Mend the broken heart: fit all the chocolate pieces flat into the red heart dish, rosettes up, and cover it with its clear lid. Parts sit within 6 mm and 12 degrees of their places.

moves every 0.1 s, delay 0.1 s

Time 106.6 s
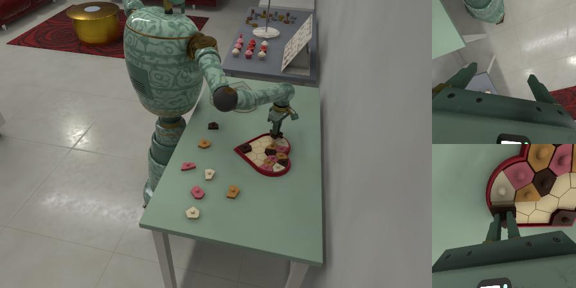C542 R567731528500600500434500425013e505662492 L438658711500600500430500571110e366611711

R501512500
R502510500
R502507500
R501504500500500500511
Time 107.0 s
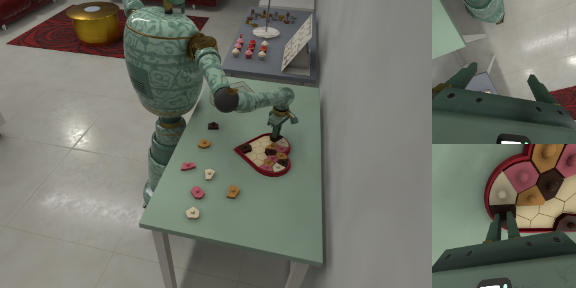C542 R567736528500600500434500425013e506663493 L438658711500600500430500571110e366611711

hold
hold
hold
R499498500
R499489500
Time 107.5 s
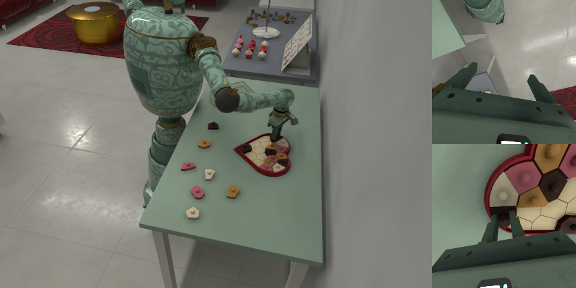C542 R568737528500600500434500425024e507664493 L438658711500600500430500571110e366611711

R500480499
R500480500e498496499
R500484500
R501478500
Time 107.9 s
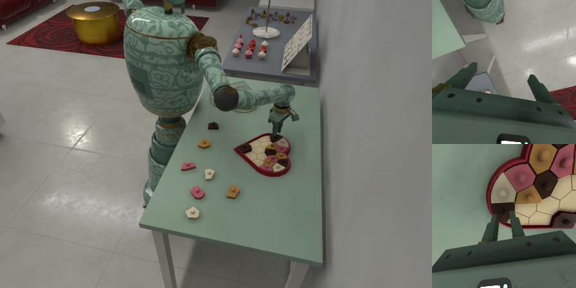C542 R567730528500600500434500425024e506662492 L438658711500600500430500571110e366611711

R500471500
R500474500
R500483500
R500493500
